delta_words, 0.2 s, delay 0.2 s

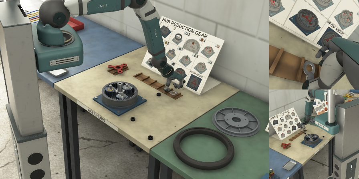R 233 1066 1676, -2 100 2, 90 0 44, 28, tips 16 17 107, 16 77 107, 6 43 74. Base. Camera 1084, 2 54 84, 100 -3 0

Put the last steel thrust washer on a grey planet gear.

R down 19 near 2 tipaway 0 open 1t500500500i500500500m500500500
